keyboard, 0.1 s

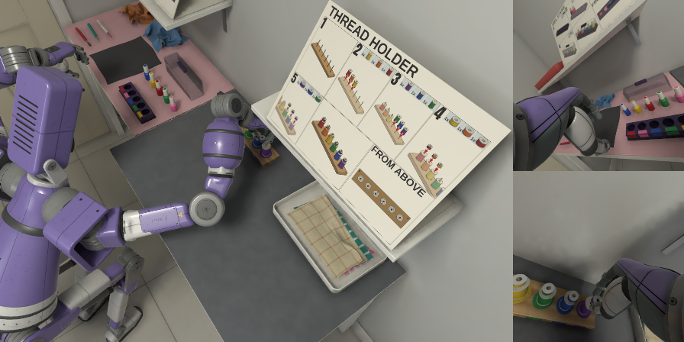R 19 977 802, 3 100 1, 95 -3 32, 12, tips 15 33 125, 21 60 125, 4 61 126, -13 53 122. L -597 879 1022, 16 94 30, -44 34 -83, 40, tips 15 -19 124, 21 -74 126, 4 -74 125, -13 -74 122. Base. Camera 1081, 0 83 56, 100 0 0

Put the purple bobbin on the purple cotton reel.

R> d4 f2 x12 L> x1
